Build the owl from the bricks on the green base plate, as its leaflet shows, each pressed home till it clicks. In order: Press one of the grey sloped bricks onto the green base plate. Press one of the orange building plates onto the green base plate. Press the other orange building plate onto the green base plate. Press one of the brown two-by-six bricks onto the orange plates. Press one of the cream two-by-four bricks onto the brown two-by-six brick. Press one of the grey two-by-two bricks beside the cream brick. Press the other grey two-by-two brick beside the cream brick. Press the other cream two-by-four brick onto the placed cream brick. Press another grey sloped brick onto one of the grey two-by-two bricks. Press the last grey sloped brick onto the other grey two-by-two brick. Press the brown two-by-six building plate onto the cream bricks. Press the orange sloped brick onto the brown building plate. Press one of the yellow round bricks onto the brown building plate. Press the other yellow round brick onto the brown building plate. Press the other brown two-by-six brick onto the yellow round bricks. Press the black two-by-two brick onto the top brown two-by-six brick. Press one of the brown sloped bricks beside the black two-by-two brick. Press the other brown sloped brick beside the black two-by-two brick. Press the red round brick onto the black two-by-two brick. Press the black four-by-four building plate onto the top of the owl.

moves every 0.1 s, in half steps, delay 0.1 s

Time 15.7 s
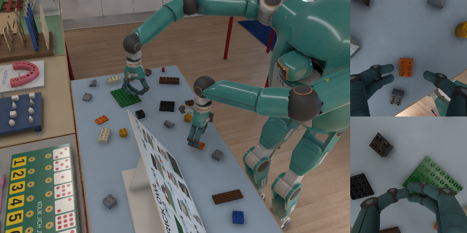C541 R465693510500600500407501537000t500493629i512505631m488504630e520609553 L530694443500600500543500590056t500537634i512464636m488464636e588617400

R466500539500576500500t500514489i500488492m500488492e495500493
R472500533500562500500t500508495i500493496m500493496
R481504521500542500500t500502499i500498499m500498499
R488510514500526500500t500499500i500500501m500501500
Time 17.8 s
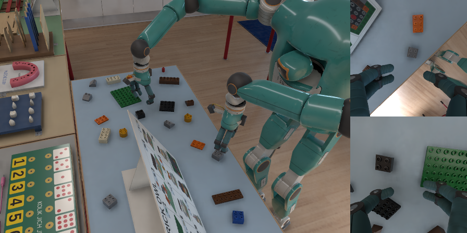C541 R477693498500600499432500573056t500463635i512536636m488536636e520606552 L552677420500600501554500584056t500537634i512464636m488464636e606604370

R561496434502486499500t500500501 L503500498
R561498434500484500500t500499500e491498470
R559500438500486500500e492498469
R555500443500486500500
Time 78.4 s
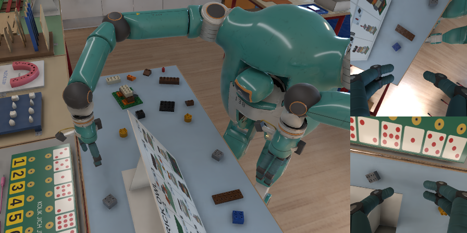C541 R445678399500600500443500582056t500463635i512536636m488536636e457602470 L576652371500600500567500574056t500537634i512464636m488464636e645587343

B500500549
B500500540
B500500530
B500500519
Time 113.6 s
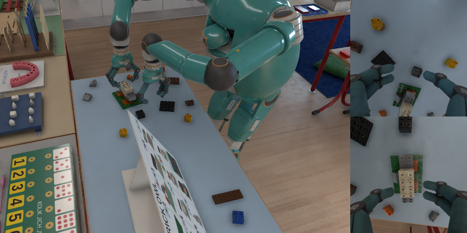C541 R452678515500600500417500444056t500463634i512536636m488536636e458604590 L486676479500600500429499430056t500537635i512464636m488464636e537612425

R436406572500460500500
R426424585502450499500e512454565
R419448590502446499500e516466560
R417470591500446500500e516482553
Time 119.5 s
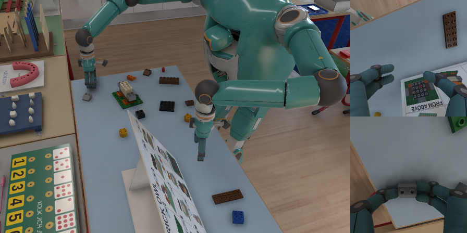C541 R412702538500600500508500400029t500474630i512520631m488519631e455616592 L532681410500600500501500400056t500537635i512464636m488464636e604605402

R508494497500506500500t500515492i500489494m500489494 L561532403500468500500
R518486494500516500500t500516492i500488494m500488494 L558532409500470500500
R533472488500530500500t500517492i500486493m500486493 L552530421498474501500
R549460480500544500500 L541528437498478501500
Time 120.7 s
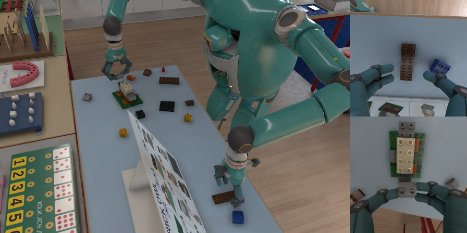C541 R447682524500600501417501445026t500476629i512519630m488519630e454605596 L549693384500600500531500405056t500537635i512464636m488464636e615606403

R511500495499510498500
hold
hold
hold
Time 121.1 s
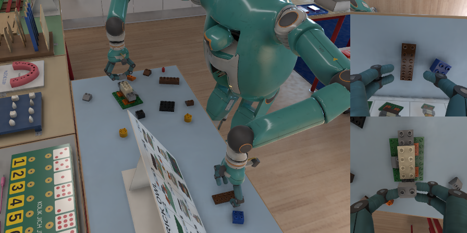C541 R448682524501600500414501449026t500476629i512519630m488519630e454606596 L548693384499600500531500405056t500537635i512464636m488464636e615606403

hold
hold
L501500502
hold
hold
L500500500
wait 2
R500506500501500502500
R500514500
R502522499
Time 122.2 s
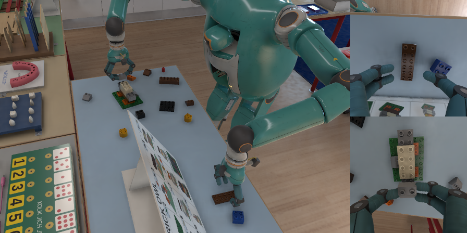C541 R448683524500600501414501448026t500476629i512519630m488519630e454606595 L549693384499600500531500405056t500537635i512464636m488464636e615606403

R500522497
R500516500
R500510500
hold
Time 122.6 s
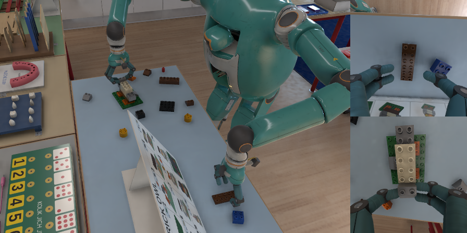C541 R448687524501600501414501448026t500476629i512519630m488519630e454608595 L549693384499600500531500405056t500537635i512464636m488464636e615606403

hold
hold
R500500497
R502502496500502500500
R502504496
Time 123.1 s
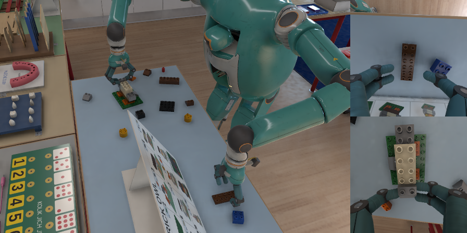C541 R448688523500600501414501449026t500476629i512519630m488519630e454609594 L549693384499600500531500405056t500537635i512464636m488464636e615606403

R502504499
R502504499
R502506499501500502500
R500512500504500502500
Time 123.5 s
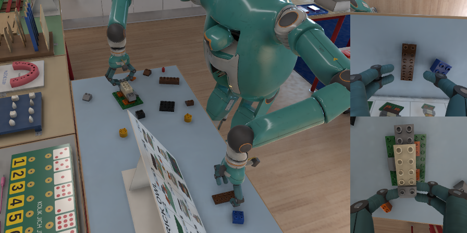C541 R449689523500600501414501449026t500476629i512519630m488519630e454609594 L549693384499600500531500405056t500537635i512464636m488464636e615606403

R500516500507500503500
R500520500508500504500
R501524502507500507500
R501520502501500509500
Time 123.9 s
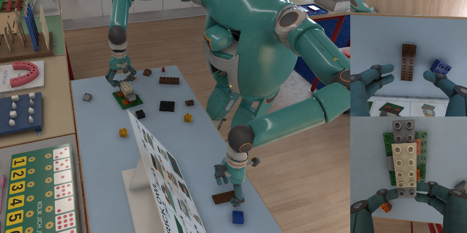C541 R448690523496600505414499449026t500476628i512519629m488518630e454610591 L549693384499600500531500405056t500537635i512464636m488464636e615606403

R501518502497500510500
R501518502497500507500 L497498500
hold
hold
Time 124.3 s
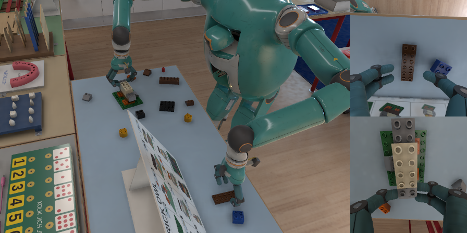C541 R448690523492600504414495449026t500476628i512519629m488519630e454610592 L549693384499600500531500405056t500537635i512464636m488464636e615606403

hold
R500510503503500493500t500509497i500493498m500492497
R500502503504500488500t500500499i500499500m500499500
R500500503501500492500t500498499i500501500m500501500
R500502503499500496500t500497499i500503500m500503500
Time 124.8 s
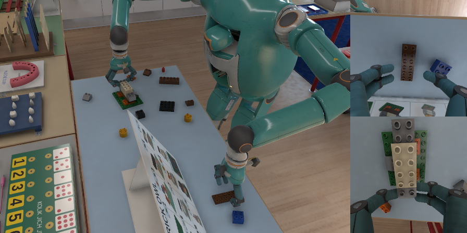C541 R448690523497600505414500449028t500474628i512519629m488519630e454610591 L549693384500600500531500405056t500537635i512464636m488464636e615606403

R500500503495500496500t500497499i500504500m500504500
R500496500492500496500t500493501i500510500m500511500
R500490500t500490507i500515506m500515505
R500482500t500493506
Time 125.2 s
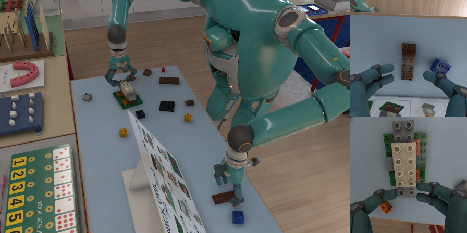C541 R448689523500600501414501449039t500469628i512525630m488526631e454610594 L548693384499600500531500405056t500537635i512464636m488464636e615606403

R493462497500504500500i500508505
R484448494500510500500m500503502
R465454488500520500500
R447468481499534498500
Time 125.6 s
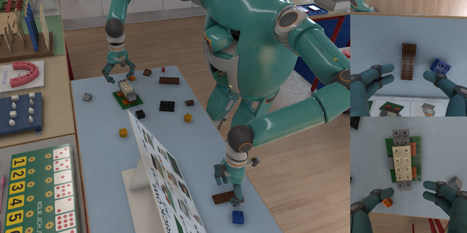C541 R446681522500600501411500454055t500463634i512536636m488536636e454606594 L549693384499600500531500405056t500537635i512464636m488464636e615606403

R427482471499546498500e493494463
R411496468500556500500
R406504464500560500500
R407508466500560500500
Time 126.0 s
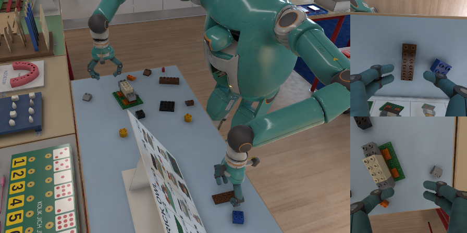C541 R428678516501600500401501490055t500464634i512536636m488536636e453607583 L549693384499600500531500405056t500537635i512464636m488464636e615606403

R420526471500552503500
R437544476500540503500
R460558485500526500500
R477560492500514503500
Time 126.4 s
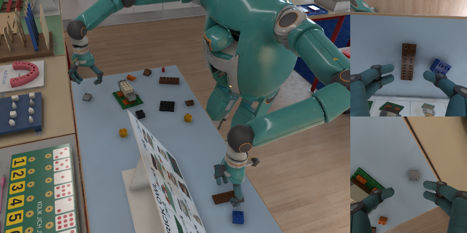C541 R412684510501600500403501525055t500464634i512536636m488536636e454613569 L549693384499600500531500405056t500537635i512464636m488464636e615606403

R490548497500506503500
R497530500
R499514498
hold
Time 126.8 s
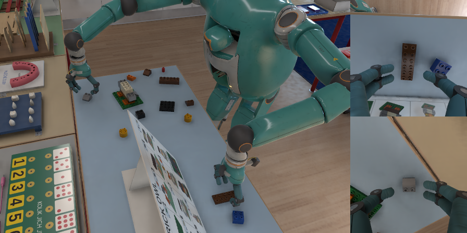C541 R410693510500600500404500529055t500464634i512536636m488536636e455617567 L548693384499600500531500405056t500537635i512464636m488464636e615606403

hold
hold
R501504504500502500500t500506496i500495495m500495495
R502512506
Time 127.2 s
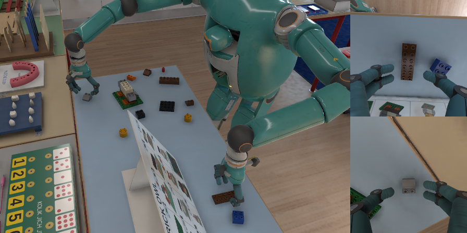C541 R410694510500600500405500530053t500465633i512535635m488535635e455617567 L549693384499600500531500405056t500537635i512464636m488464636e615606403

R501520504500502500500i500495496m500495496
R502528503500504500500t500501498i500496498m500496498
R501532502i500495499m500496499
R500530500i500495500m500494500
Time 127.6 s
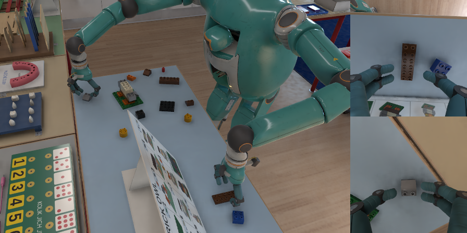C541 R410699511500600500405500532043t500469629i512529630m488529631e455620567 L549693384499600500531500405056t500537635i512464636m488464636e615606403

R502522499t500501500i500495500m500495500
R500512500t500507500i500495500m500495500
Rt500506500i500495500m500495500
Ri500495500m500495500
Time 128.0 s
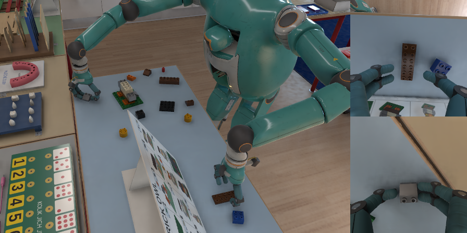C541 R410702511500600500405500532033t500473629i512523630m488523631e456622566 L548693384499600500531500405056t500537635i512464636m488464636e615606403

Rt500503500i500495500m500495500
Rt500498500i500495500m500495500
Rt500502499i500498499m500498499
R503498500500498500500t500509496i500494497m500493496
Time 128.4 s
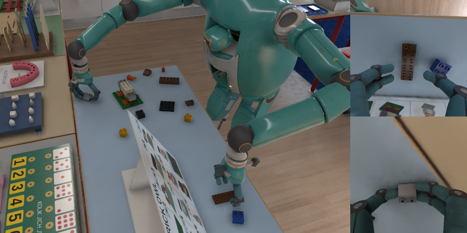C541 R410702511500600500405500532029t500473629i512519631m488519631e456622566 L549693384499600500531500405056t500537635i512464636m488464636e615606403

R513488498500494500500t500516492i500490494m500489494e495484511
R527474496500488500500t500516492i500488494m500488494
R547448491500476500500t500517492i500486493m500486493
R572430488500464500500i500486494
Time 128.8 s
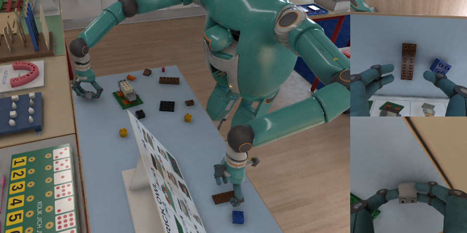C541 R417696509500600500402500522026t500476628i512519630m488519630e454617571 L548693384499600500531500405056t500537635i512464636m488464636e615606403

R596418483500454500500
R615422482502446499500m500485494
R623444479502442499500
R621468477502442499500e498478497
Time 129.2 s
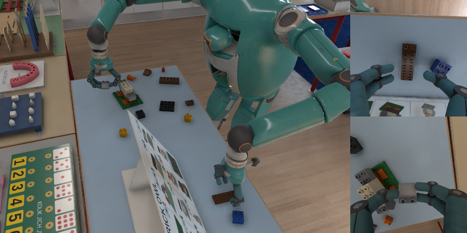C541 R440680505500600500402500483026t500476629i512519630m488519631e453609577 L549693384499600500531500405056t500537635i512464636m488464636e615606403

R607486481500448497500
R584496484500458497500
R558504488502472499500
R535510494500484500500
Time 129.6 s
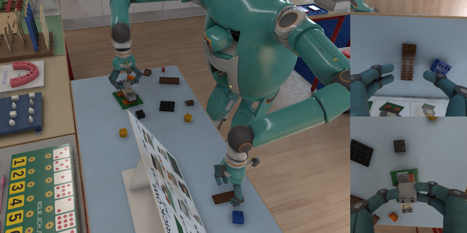C541 R460679501500600501412500453026t500476629i512519630m488519631e453608574 L549693384499600500531500405056t500537635i512464636m488464636e615606403

R518516497499492498500
R504522499
hold
hold
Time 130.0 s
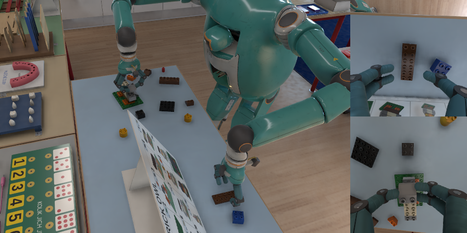C541 R462682501501600500414501449026t500476629i512519630m488519631e453610574 L548693384499600500531500405056t500537635i512464636m488464636e615606403

R499500498
hold
R500502500
R498508501
R496514501500502500500
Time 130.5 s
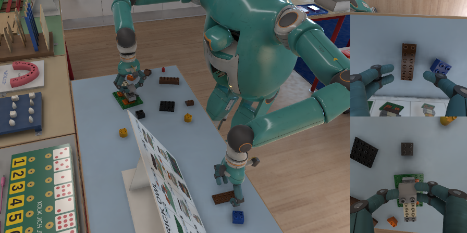C541 R461683501501600500414501450026t500476629i512519630m488519631e453611574 L549693384499600500531500405056t500537635i512464636m488464636e615606403

R496520501
R497520502
R498516501498500501500
R498510501
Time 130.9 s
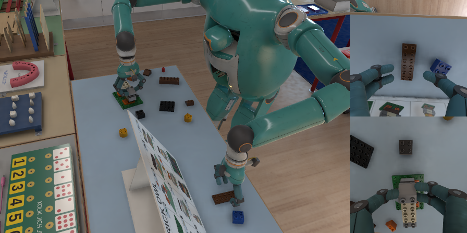C541 R461687501500600500413500450026t500476629i512519630m488519631e453613574 L549693384499600500531500405056t500537635i512464636m488464636e615606403

hold
R500500500
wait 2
R500500503
hold
R500502503
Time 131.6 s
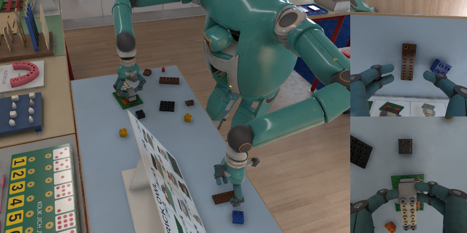C541 R461688502500600499413500450026t500476629i512519630m488519631e453613575 L549693384499600500531500405056t500537635i512464636m488464636e615606403

R498504501
R498506501
R500506500
R501512502499500498500
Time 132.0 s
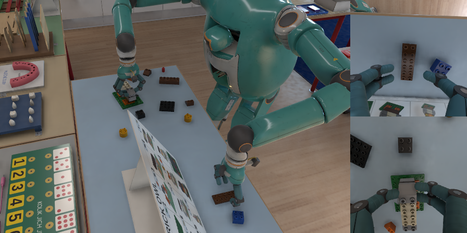C541 R460688502500600499413500450026t500476629i512519630m488519631e453613575 L549693384499600500531500405056t500537635i512464636m488464636e615606403

R501518502495500496500
R500522503492502496500
R500524503492502496500
R500520503494500502500
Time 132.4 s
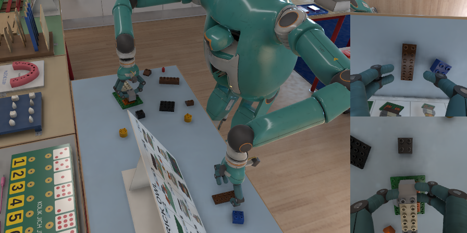C541 R460690502502600495413499451026t500476628i512519630m488519630e453615578 L549693384499600500531500405056t500537635i512464636m488464636e615606403

R501520504494500509500
hold
hold
hold
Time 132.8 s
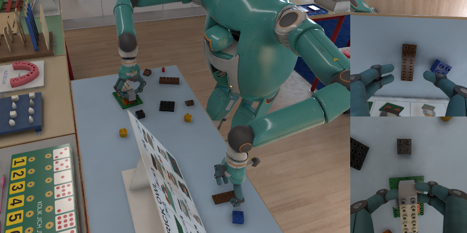C541 R461690502499600491413494451026t500476628i512519630m488519630e453615579 L549693384499600500531500405056t500537635i512464636m488464636e615606403

R500510500505500497500t500509497i500492497m500492497 L503504500500502500500t500494495i500505495m500505495
R500502500510500493500t500500499i500499500m500499500 L508510504500504500500
R500502500508500494500t500498499i500501500m500501500 L508520504499504498500
R502502499t500497499i500503500m500503500 L505528504499504498500t500499498i500503498m500504498
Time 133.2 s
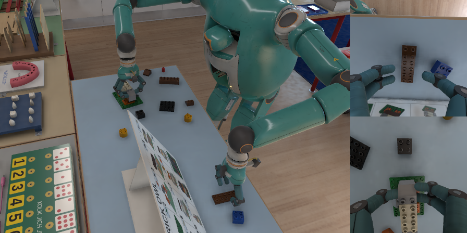C541 R460690502502600495413499450027t500474628i512519630m488519630e453615577 L550695385500600500529500404046t500532631i512469632m488468632e616607403

R502500499505500504500t500497500i500504500m500504500 L503532505i500506499
R500498500508500504500t500493502i500510500m500510500e499488481 L503530500i500505500m500506500
R500490500t500490508i500515506m500515506 L502522499t500498500i500505500m500505500
R501480502503500500500t500493506 L500514500t500497500i500505500m500505500
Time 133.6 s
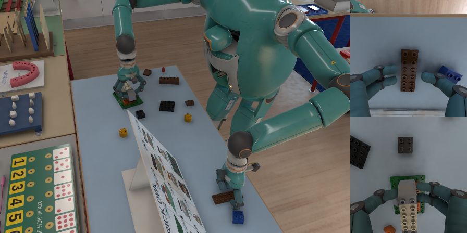C541 R460690502501600500413500450039t500469629i512525630m488526630e453613574 L551701385500600500528500404041t500532629i512474630m488473631e615610403

R505460507501502502500 Lt500493500i500505500m500505500
R509450516500506500500 Li500505500m500505500
R517454534500514500500 Li500505500m500505500
R527466552500520500500 Lt500497500i500505500m500505500
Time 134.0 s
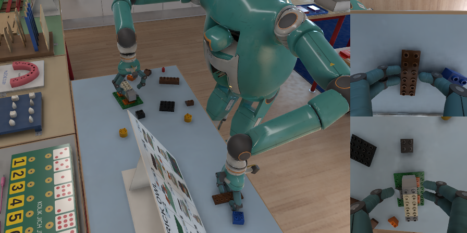C541 R462681504500600500411500454055t500464634i512536636m488536636e452608578 L550702385500600500528500404030t500526629i512479630m488478631e615610403

R537482572500528500500 Lt500501500i500501500m500501500
R544496586500534500500t500499501 L500502500t500499499i500501499m500501499
R549502593500536500500 Lt500497498i500502498m500502498
R548502591502536499500 Li500502499
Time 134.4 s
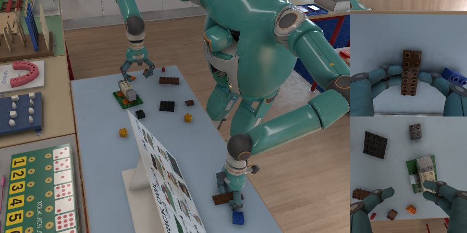C541 R471677521500600499403499475055t500463635i512536636m488536636e454605595 L550702385500600500528500404028t500526629i512481630m488480630e615610403

R542502580502532499500e516478564 Lt500495499i500504499m500504499
R532502563502524499500 L500500503
R523500543502516499500 L497498510500502500500
R513500525500510500500 L491494521500506500500t500497499i500503499
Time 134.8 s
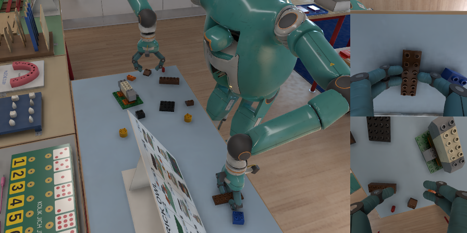C541 R480677537500600500400500496056t500463635i512536636m488536636e457601607 L550702385500600499527499404026t500524629i512481630m488481630e615610403

R505500511 L480486541500512500500m500502500
L470478558500516500500t500496499i500504500m500503500
L460470578500520500500
L449464593500524500500
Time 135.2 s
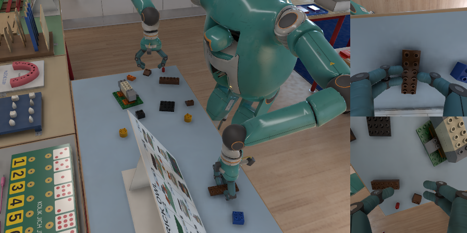C541 R481677539500600500400500499056t500463635i512536636m488536636e458600608 L545698396500600499518499402025t500524630i512482631m488482631e612609402

L443460599500526500500t500495498i500505498m500504499e453498496
L439460600500528500500e442498497
L435460598502528499500
L432460595502528499500
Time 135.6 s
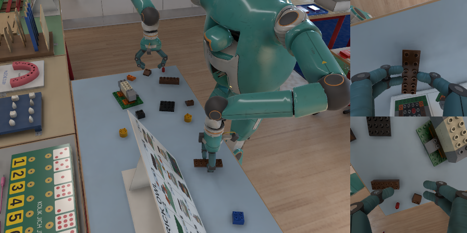C541 R481677539500600500400500499056t500463635i512536636m488536636e458600608 L532690418500600499497499400025t500524630i512482631m488482631e600609402

L430460592500528500500
L426460589500528500500
L422464587500528500500
L420472584500528500500e398500533
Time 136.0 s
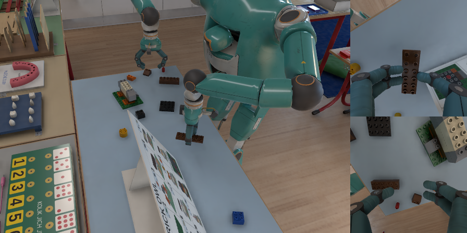C541 R481677539500600500400500499056t500463635i512536636m488536636e458600608 L516681438500600499476499403025t500524630i512482631m488482631e579611406

L418480581501528502500e400498542
L415486578501528502500
L414494576500528500500
L410500574500526500500
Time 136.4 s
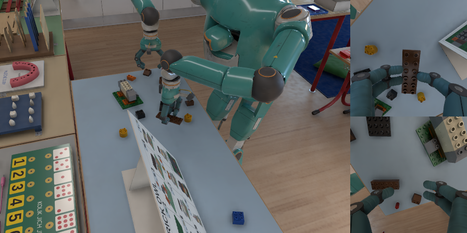C541 R481677539500600500400500499056t500463635i512536636m488536636e458600608 L498677456500600499456499410025t500524630i512482631m488482631e557612417

L407500569500526500500
L408500563501526502500
L422500553501522502500
L439500541500518503500
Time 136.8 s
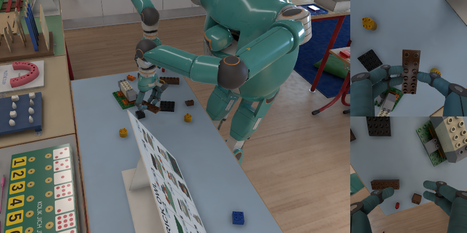C541 R481677539500600500400500499056t500463635i512536636m488536636e458600608 L478677471500600500439500421025t500524630i512482631m488482631e540612434

R500500500 L457500526500512503500
L473500514498506501500
L487500506500504500500
hold
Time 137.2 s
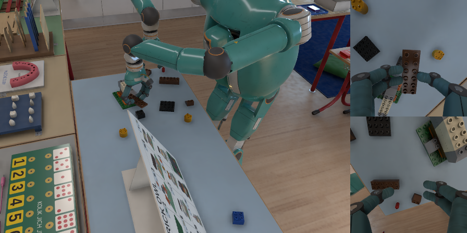C541 R481677539500600500400500499056t500463635i512536636m488536636e458600608 L469676476500600499433499426025t500524630i512482631m488482631e535612441

L500500500501500502500
hold
B500500499
B500500490
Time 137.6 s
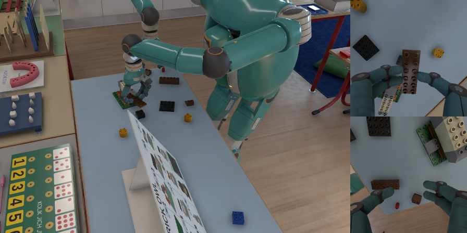C541 R481677539500600500400500499056t500463635i512536636m488536636e458600608 L469676476499600500432499426025t500524630i512482631m488482631e535612441

B500500474
B500500457
B500500444
B500500438
